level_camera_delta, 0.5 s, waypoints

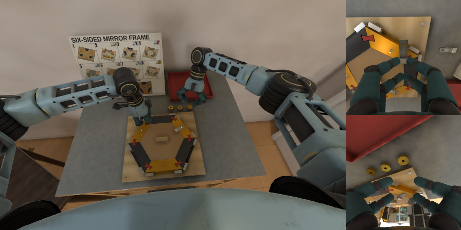R 81 524 385, -15 91 -40, 94 0 -35, 35, tips 19 -25 110, 19 26 110, -19 26 110, -19 -26 110. L -119 505 292, 9 100 1, -7 0 100, 10, tips 19 13 131, 19 -13 131, -19 -5 128, -19 6 128. Base. Head -5 58. Camera 587, 0 85 53, 100 0 0

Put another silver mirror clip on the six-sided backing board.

R500500500500500500500t500500500i500500500m500500500r500500500 L521508446499558494490t500490496i500517493m500507496r500492496 B500500500
